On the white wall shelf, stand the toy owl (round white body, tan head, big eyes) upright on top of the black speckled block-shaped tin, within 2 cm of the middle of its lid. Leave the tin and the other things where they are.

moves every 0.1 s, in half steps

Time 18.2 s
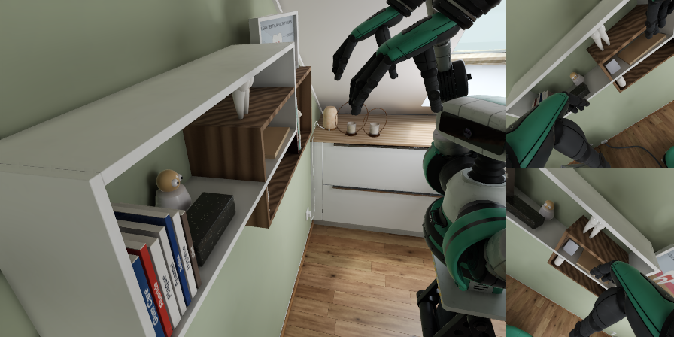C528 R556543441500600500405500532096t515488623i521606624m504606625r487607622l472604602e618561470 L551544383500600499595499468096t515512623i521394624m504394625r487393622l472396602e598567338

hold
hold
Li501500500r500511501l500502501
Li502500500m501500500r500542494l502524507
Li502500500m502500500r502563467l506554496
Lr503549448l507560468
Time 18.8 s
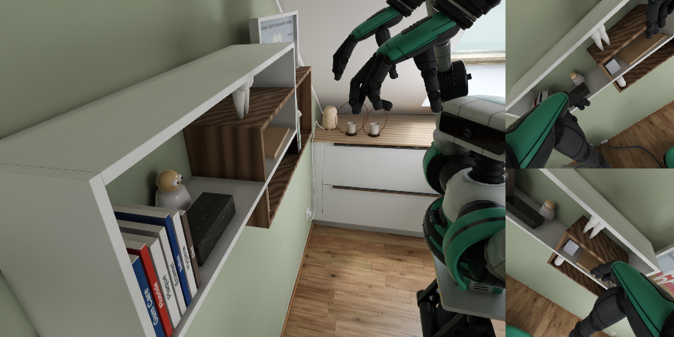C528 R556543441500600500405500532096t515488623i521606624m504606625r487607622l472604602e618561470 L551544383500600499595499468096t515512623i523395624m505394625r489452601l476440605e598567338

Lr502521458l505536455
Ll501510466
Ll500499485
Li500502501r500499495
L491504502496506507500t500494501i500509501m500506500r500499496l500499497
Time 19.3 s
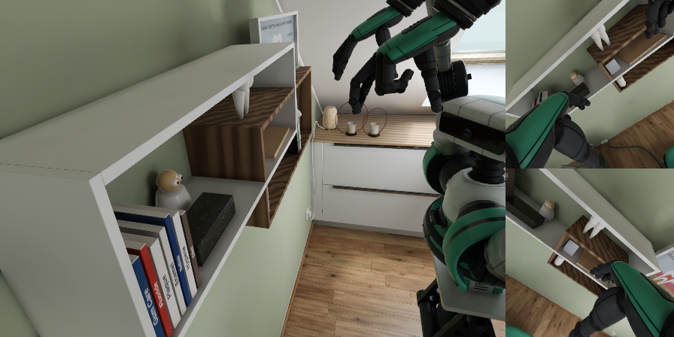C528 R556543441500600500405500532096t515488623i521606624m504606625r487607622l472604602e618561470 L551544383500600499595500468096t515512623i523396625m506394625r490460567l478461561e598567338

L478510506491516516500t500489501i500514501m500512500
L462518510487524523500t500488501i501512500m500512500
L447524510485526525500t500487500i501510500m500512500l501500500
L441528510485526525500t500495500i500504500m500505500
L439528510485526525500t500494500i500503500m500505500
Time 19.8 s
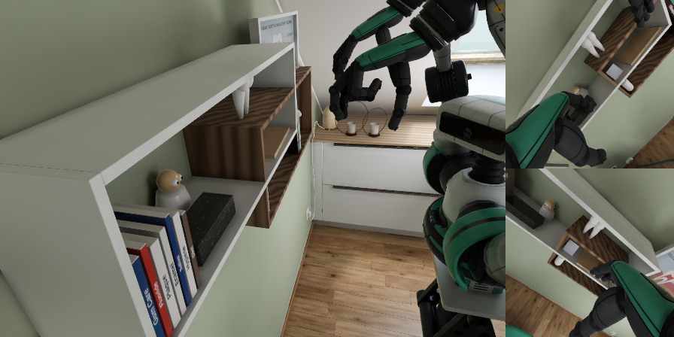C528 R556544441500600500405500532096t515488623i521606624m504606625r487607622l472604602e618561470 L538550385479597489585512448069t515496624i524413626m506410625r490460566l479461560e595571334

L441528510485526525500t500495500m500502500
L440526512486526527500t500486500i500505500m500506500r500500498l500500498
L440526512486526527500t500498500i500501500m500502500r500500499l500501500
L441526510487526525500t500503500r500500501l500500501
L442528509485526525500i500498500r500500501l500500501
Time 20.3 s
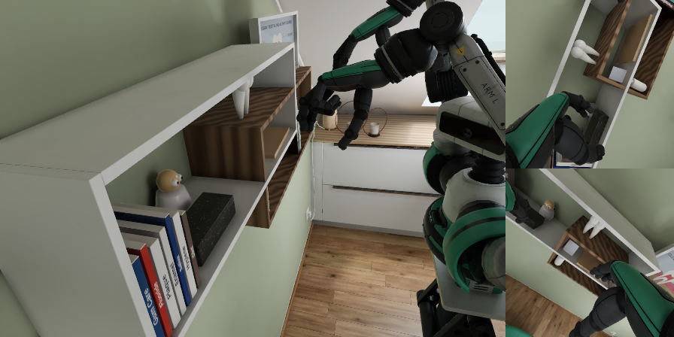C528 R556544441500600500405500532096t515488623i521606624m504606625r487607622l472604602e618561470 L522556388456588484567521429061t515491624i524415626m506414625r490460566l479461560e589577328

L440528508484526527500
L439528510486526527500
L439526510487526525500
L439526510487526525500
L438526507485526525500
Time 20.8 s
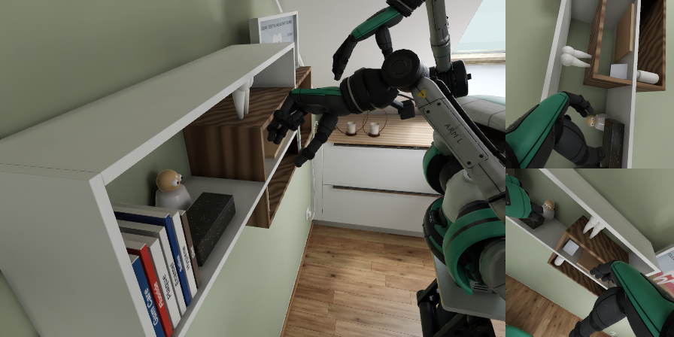C528 R556544441500600500405500532096t515488623i521606624m504606625r487607622l472604602e618561470 L506563390434574486543523413063t515492624i524414626m506414625r490460566l478461560e584585324

L440528508485526525500
L438528507485526525500
L438528507486526527500
L438526507486526527500
L438526507487526525500
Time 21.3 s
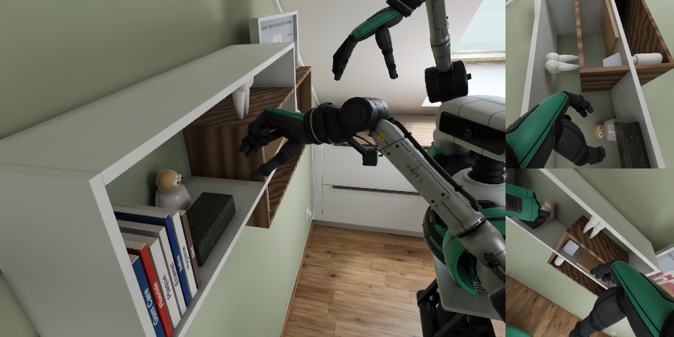C528 R556544441500600500405500532096t515488623i521606624m504606625r487607622l472604602e618561470 L489569393417556495517517403063t515492624i524414626m506414625r490460566l478461560e578592321

L438526507485526525500
L438526507484526527500
L442524507484526527500
L449522504487526525500
L458518503487526525500
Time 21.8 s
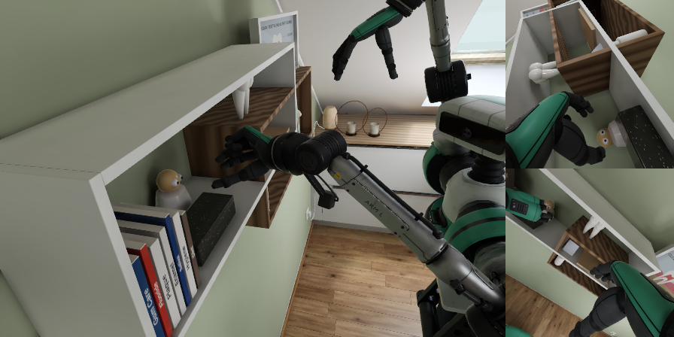C528 R556544441500600500405500532096t515488623i521606624m504606625r487607622l472604602e618561470 L474574395407537509492505400063t515492624i524414626m506414625r490460566l478461560e572597322

L473512501488520520500
L487504501
L498500501499502504500
hold
hold
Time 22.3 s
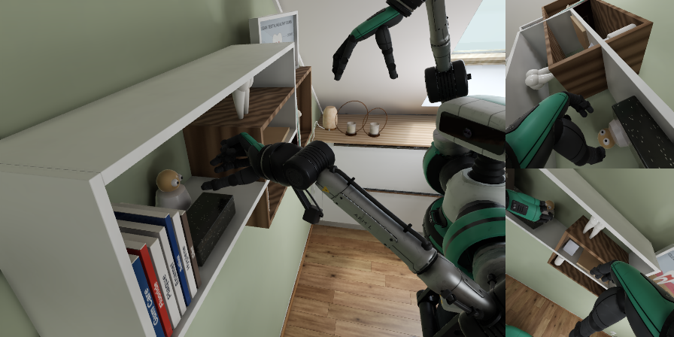C528 R556544441500600500405500532096t515488623i521606624m504606625r487607622l472604602e618561470 L472575395406531514485500401063t515492624i524414626m506414625r490460566l478461560e570599322

L502498501
hold
L487504503
L462510508
L436514513498500499500
L419514515
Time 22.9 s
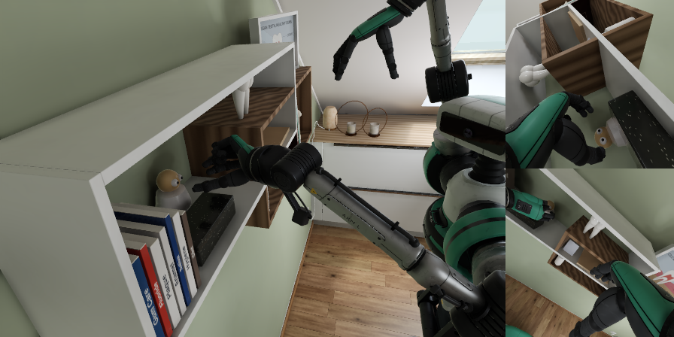C528 R556543440500600500405500532096t515488623i521606624m504606625r487607622l472604602e618561470 L467576396406531514485500401063t515492624i524414626m506414625r490460566l478461560e567598326

L419512515
L430508514
L450502509
L467500505
L485498502
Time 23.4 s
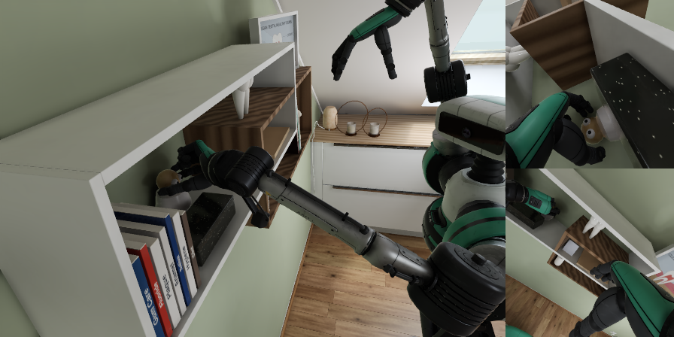C528 R556544441500600500405500532096t515488623i521606624m504606625r487607622l472604602e618561470 L449579399406531514485500401063t515492624i524414626m506414625r490460566l478461560e558595336

L496498501
hold
hold
hold
Lt500496500i500503500m500503500
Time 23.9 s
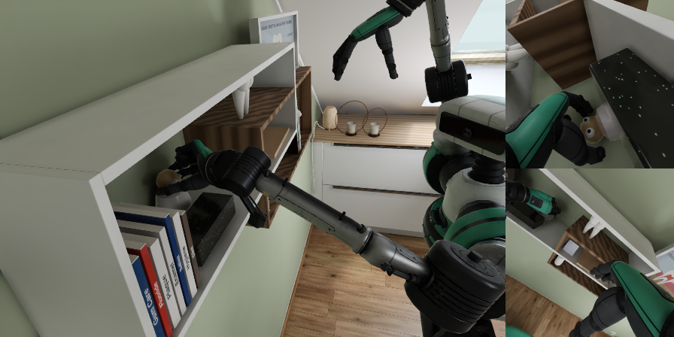C528 R556544441500600500405500532096t515488623i521606624m504606625r487607622l472604602e618561470 L448579399406531514485500401063t515492624i524414626m506414625r490460566l478461560e558595337

Lt500495500i500504500m500505500
Lt500495500i500504500
Lt500496500i500505500m501505500
Lt500496500i500505500m501505500
Lt500496500i500505500m500505500
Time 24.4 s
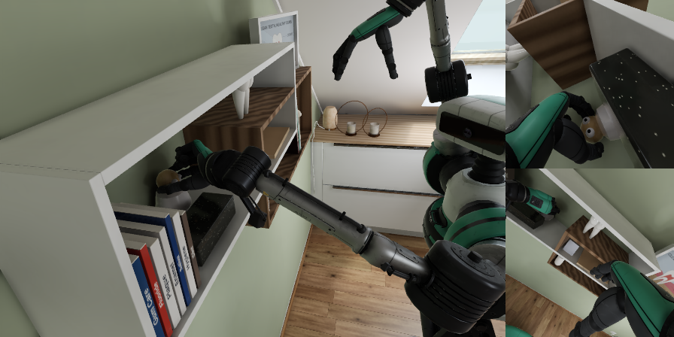C528 R556544441500600500405500532096t515488623i521606624m504606625r487607622l472604602e618561470 L448579399406531514485500401048t515485624i524422626m507422625r490460566l478461560e558595337

Lt500496500i500506500m500505500
Lt500496500i500506500m500505500
Lt500501500i500501500m500501500
Lt500494499i500502499m500502499r500500499l500500499
Lt501488498i499505499m500504498r500500497l501500497
Lt501484497i499507498m500506498
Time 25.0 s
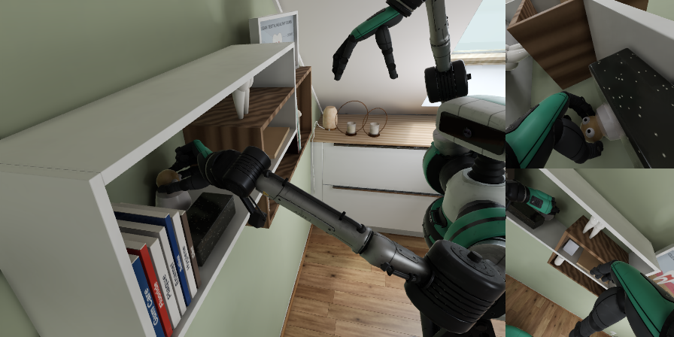C528 R556544441500600500405500532096t515488623i521606624m504606625r487607622l472604602e618561470 L448579399406531514485500401042t515483624i524425625m507425625r490460564l479461558e558595337

L500496500t501486498i499507499r500500497l501499497
L502482499t501486498i499508499m500508499r500500497
L505466495r500500497l501499498
L513446489r500500497l500500498
L522436479
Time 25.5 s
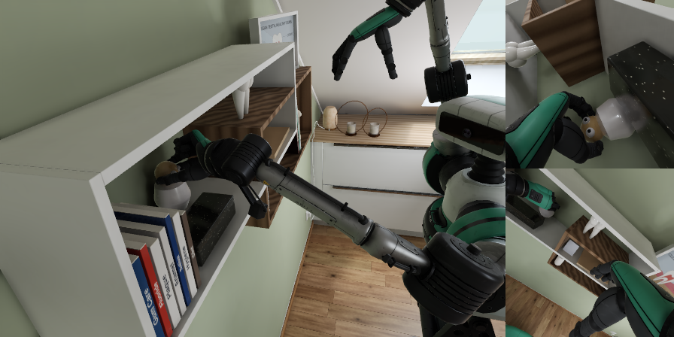C528 R556544441500600500405500532096t515488623i521606624m504606625r487607622l472604602e618561470 L450571398406531514485500401042t516483624i524426625m507426626r490460560l479460554e558593339

L539436459t500485498r500499497l500500498
L552452442
L561474432
L559492431r500499499l500499499
L549502443
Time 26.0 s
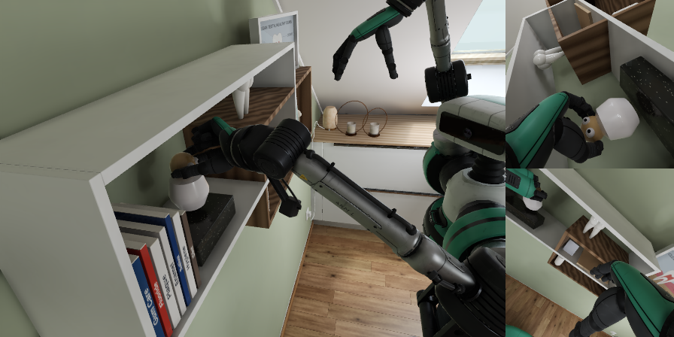C528 R556544441500600500405500532096t515488623i521606624m504606625r487607622l472604602e618561470 L462563385406530514485500401042t516483625i524426625m507426626r490459557l479460552e565593330

L537504458
L520504481m499507498r499499499l500499499
hold
hold
hold
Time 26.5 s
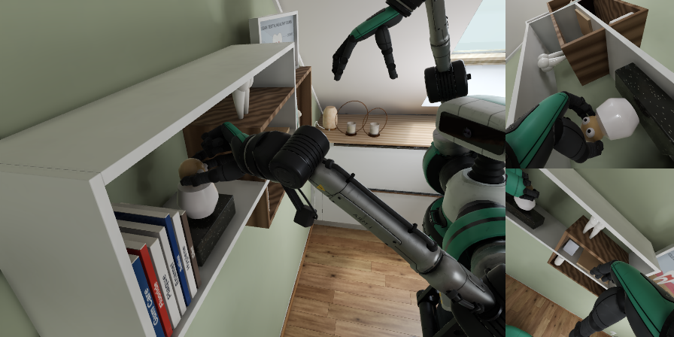C528 R556544441500600500405500532096t515488623i521606624m504606625r487607622l472604602e618561470 L466564379406531514485500401042t516483625i524426625m506426625r490458556l478458551e569596325

L500500500
L499508502
L497516503
L497518503
L498512501
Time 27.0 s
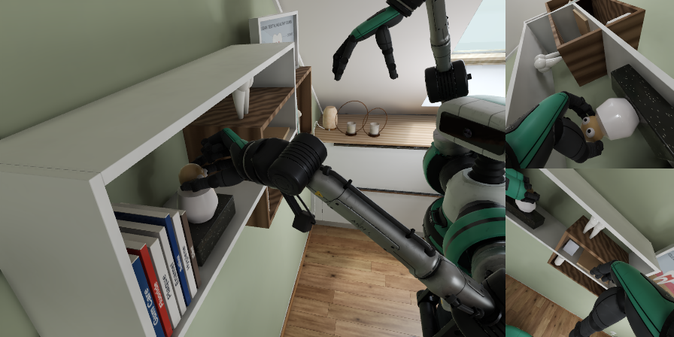C528 R556544440500600500405500532096t515488623i521606624m504606625r487607622l472604602e618561470 L466567379406531514485500401042t516483625i524426625m506426625r490458556l478458551e569597325

Lt499485497r500499499
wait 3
Lt500489498i500506499m500505498
Lt500496500i500502500m500502500
Lt500501500i500499500m500499500
Lt500501500i500499500m500499500
Lt500501500i500498500m500498500
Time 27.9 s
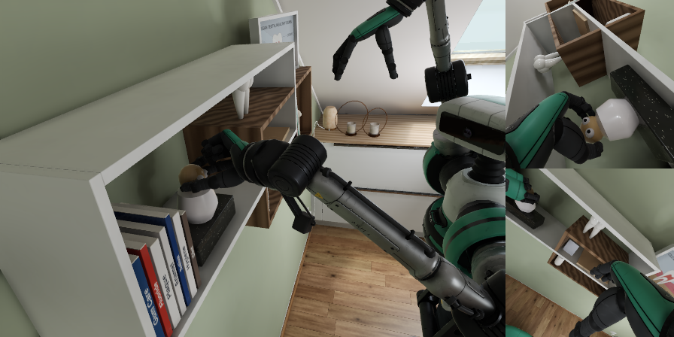C528 R556544441500600500405500532096t515488623i521606624m504606625r487607622l472604602e618561470 L466567380406531514485500401046t514485624i524424626m506424626r490457556l478458551e569598324

Lt500502500i500498500m500498500
Lt500505500i500494500m500494500r500501501l500501501
Lt500506500i500492500m500492500r500501502
Lr500500505l501502505
Lr500501504l501501503
L502500501t501501500r500502506l501501505
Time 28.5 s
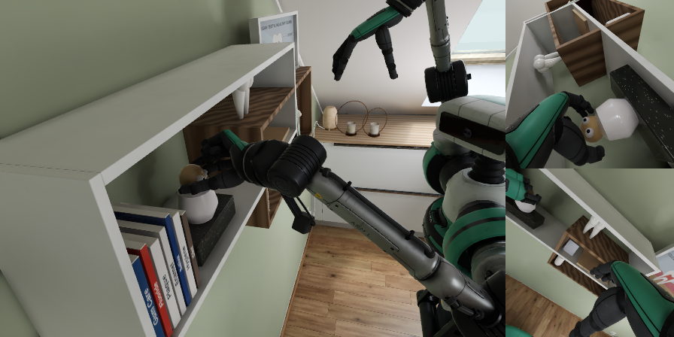C528 R556544441500600500405500532096t515488623i521606624m504606625r487607622l472604602e618561470 L466567380406531514485500401060t514491624i524416626m506416626r490458560l478460555e569598324

L513498499r500501504l500501504
L528498495r500501504l500501504
L546496490m501500500r500500502
L562494486r500500502
L578492482
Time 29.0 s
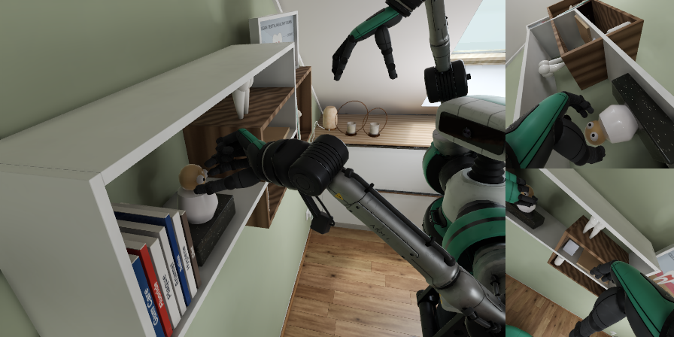C528 R556544441500600500405500532096t515488623i521606624m504606625r487607622l472604602e618561470 L474567378406531514486500401060t515491624i524416626m506415626r490460566l478461559e573601320

L586492481
L580494481
L563494482501502498500
L534496489
L511498497
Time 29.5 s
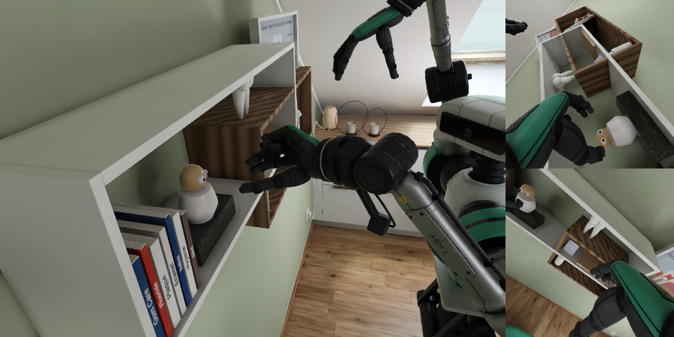C528 R556543440500600500405500532096t515488623i521606624m504606625r487607622l472604602e618561470 L491565373406531514485500401060t515491624i524416626m507415626r490460566l478461560e579609313

hold
hold
hold
hold
hold
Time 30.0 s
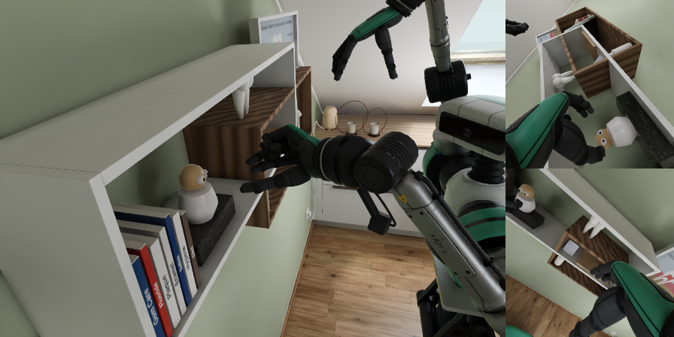C528 R556544441500600500405500532096t515488623i521606624m504606625r487607622l472604602e618561470 L491565374406531514485500401060t515491624i524416626m507415626r490460566l478461560e579609314

hold
hold
hold
hold
hold
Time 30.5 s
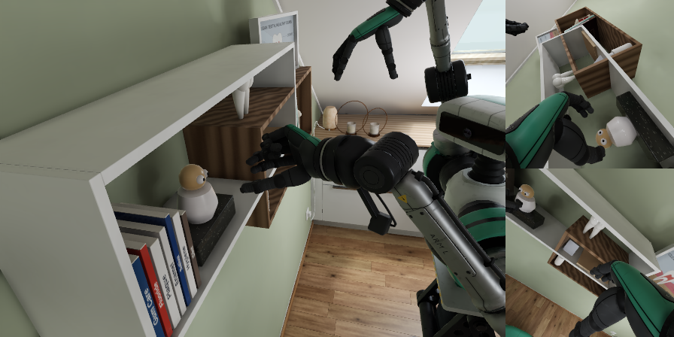C528 R556544441500600500405500532096t515488623i521606624m504606625r487607622l472604602e618561470 L491565374406531514485500401060t515491624i524416626m507415626r490460566l478461560e579609314

hold
hold
hold
hold
hold
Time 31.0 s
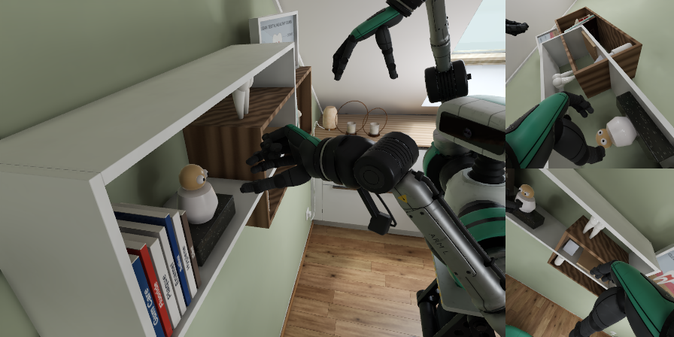C528 R556544441500600500405500532096t515488623i521606624m504606625r487607622l472604602e618561470 L491565374406531514485500401060t515491624i524416626m507415626r490460566l478461560e579609314

done
